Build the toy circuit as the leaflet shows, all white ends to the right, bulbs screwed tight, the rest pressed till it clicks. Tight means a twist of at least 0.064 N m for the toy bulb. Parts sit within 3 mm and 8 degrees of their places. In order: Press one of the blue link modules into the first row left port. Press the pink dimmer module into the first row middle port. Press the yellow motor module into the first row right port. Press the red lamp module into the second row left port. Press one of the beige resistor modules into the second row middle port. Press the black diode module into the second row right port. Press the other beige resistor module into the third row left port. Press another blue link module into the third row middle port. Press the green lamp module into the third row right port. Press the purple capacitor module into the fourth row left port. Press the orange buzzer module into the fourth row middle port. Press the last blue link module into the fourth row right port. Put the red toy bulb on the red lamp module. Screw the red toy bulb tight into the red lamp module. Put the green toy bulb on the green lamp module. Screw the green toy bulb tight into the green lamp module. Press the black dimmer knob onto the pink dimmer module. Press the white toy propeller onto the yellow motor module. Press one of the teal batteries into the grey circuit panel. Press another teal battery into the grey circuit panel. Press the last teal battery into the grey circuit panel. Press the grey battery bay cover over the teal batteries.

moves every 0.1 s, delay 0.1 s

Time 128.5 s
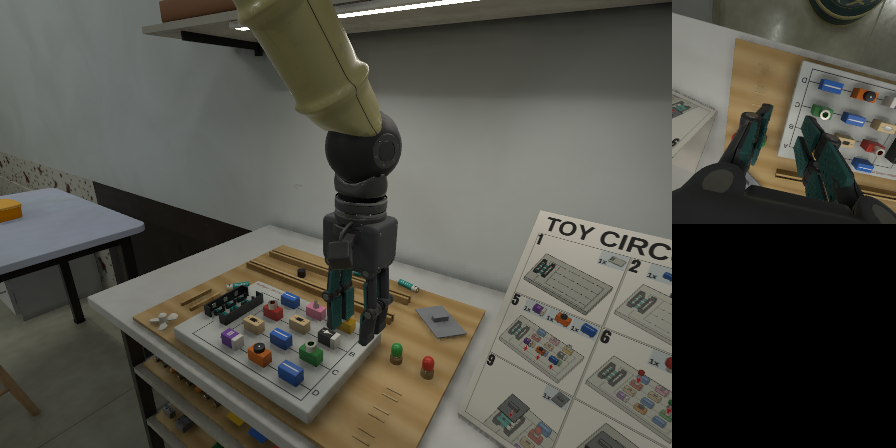C521 R512573350500600499421501562040e449423306

R546522506500504499500
R538521504501503499500
R528517503501502499500
R517511501
R509507501500501499500
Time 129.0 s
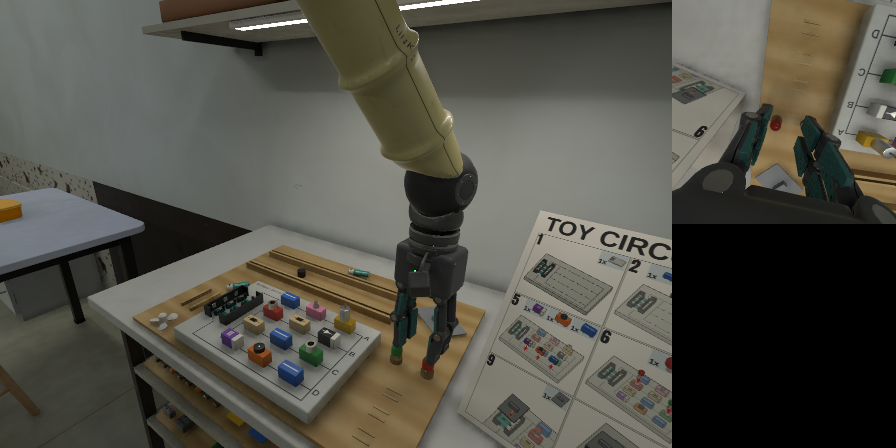C521 R535584353500600499425501566040e465438311

R504504501
hold
hold
hold
hold
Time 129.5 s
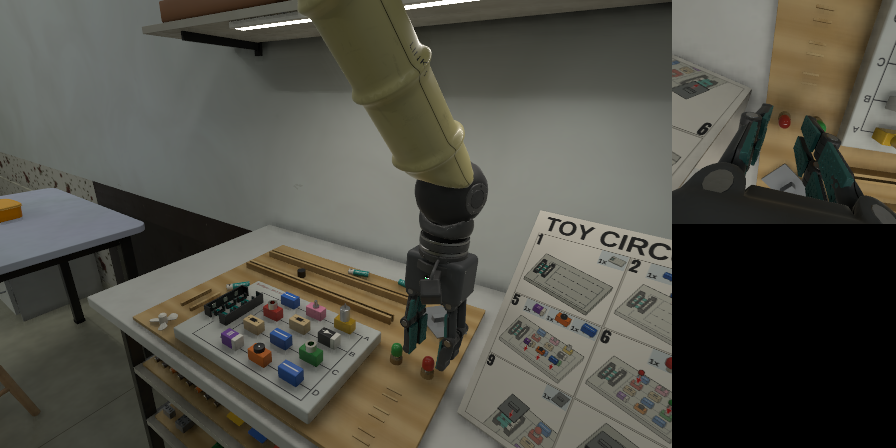C521 R538587354500600498426501567040e467440312

hold
R499505501500500500488
R500510502
R501513500
R500513499
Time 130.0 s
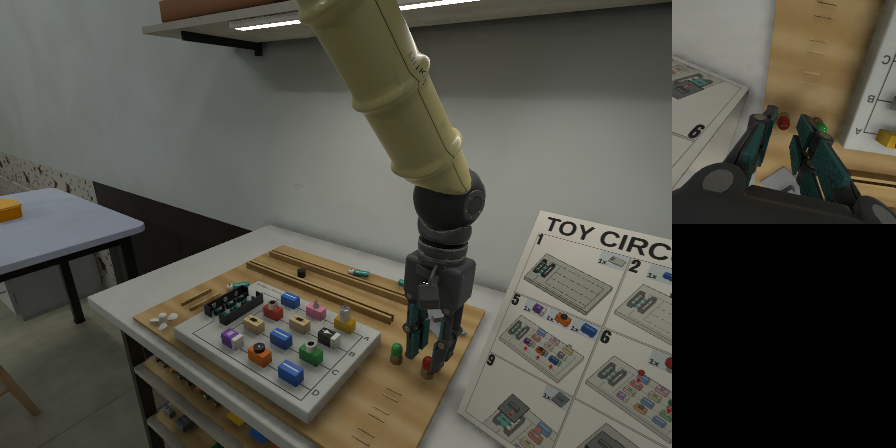C521 R538589354500600498426501567028e468442313

R499509499
R499505500501500500484
hold
R499500500500500500500
hold
